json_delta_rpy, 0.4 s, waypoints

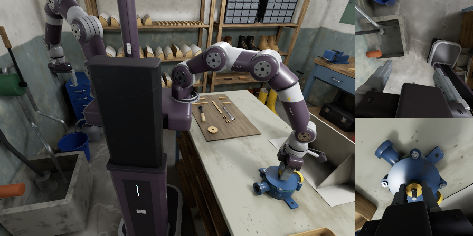R -153 -616 93, 0 0 -100, 98 -18 0, 34. L 237 498 263, 0 0 -100, 0 -100 0, 94. Base. Camera -704 -206 716, 82 6 -56, 8 -100 2

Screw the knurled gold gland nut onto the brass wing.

{"right": {"position": {"x": -0.1, "y": 0.3, "z": -0.9}, "rotation": {"roll": -0.1, "pitch": 0.3, "yaw": -1.9}, "grip": 0.26}, "left": {"position": {"x": 0.0, "y": 0.3, "z": -0.1}, "rotation": {"roll": 0.0, "pitch": 0.1, "yaw": 0.0}}, "base": {"forward": 0.1, "left": 0.0, "turn_left": 0.0}}
